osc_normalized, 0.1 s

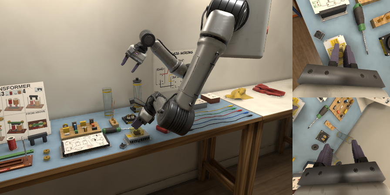R 524 41 1175, 55 18 -82, 79 22 58, 53. L 438 147 904, 63 21 -74, 33 -95 1, 15. Base. Camera -58 1043 1398, 41 -85 -32, -90 -43 -2

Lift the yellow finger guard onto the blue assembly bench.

[0.000, 0.000, 0.000, 0.000, 0.000, 0.000, -0.13, -0.001, 0.001, 0.031, 0.000, 0.000, 0.000, 1.00, 0.000, 0.000, 0.000]
